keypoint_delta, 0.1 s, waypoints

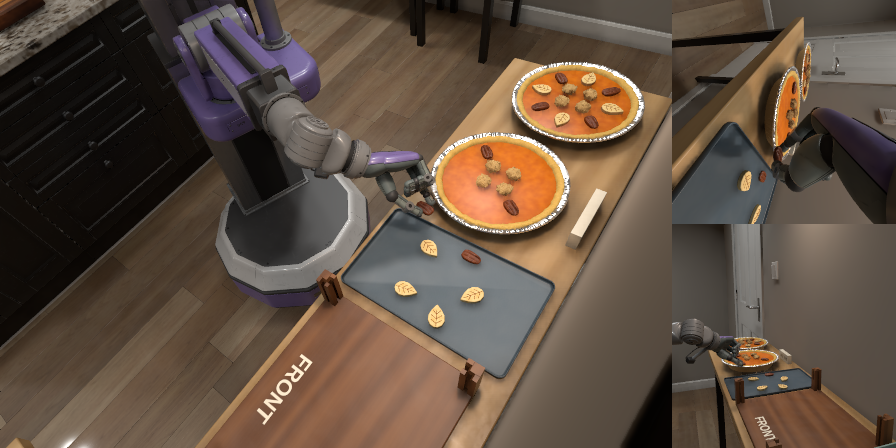R 46 637 488, 47 67 -58, 77 1 63, 0, tips 14 34 122, 15 65 123, 7 34 81, -9 31 73, -18 31 66. Base. Camera 1543, -14 80 58, 99 17 0

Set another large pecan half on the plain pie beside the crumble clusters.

R517500491567503579550502601t501502500i500498500m500500500r500500499l501500501 B500500500
